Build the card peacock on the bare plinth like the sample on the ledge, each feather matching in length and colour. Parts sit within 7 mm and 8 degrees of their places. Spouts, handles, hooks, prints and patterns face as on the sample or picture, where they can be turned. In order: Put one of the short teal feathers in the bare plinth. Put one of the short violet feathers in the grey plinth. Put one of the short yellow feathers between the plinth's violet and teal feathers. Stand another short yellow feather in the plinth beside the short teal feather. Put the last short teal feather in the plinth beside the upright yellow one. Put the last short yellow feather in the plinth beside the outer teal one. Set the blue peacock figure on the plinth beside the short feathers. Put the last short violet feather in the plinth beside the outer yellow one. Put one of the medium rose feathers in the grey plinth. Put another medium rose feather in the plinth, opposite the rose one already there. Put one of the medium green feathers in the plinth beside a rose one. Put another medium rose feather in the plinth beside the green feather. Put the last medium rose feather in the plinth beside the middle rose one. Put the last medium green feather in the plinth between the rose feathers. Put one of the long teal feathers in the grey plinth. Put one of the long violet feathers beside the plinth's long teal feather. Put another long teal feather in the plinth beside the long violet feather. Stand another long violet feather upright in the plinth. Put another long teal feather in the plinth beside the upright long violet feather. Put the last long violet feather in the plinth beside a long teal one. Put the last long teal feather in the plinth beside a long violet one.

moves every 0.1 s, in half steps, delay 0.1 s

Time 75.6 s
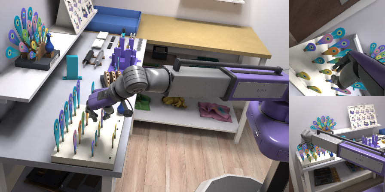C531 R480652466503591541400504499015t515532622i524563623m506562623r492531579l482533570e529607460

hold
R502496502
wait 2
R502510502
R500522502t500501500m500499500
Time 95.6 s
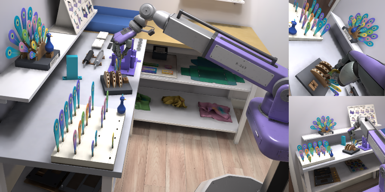C531 R490640570496599510408500460000t515541621i524553621m506552623r492528564l483531556e539596570

R502502500500508500500
R500506500
R500508500500502500500
R502510500
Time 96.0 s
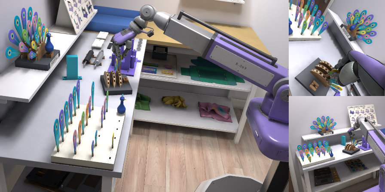C531 R490641570497599510407501465000t515541621i524553621m506552623r492528564l483531556e539597569

R502510502
R502510502
R502510500
R502510500500502500500
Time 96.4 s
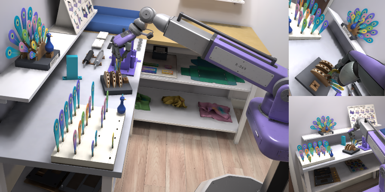C531 R490643570497599510406501465000t515541621i524553621m506552623r492528564l483531556e539598569

R502508500
R502508500
R500508500500502500500
R500510500
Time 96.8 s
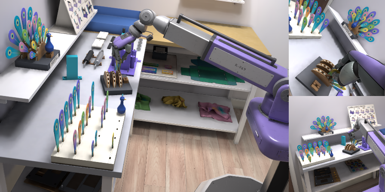C531 R490646570497599510406501466000t515541621i524553621m506552623r492528564l483531556e539601569

R502510500
R502510502
R502508502500502500500
R502498500500500500500
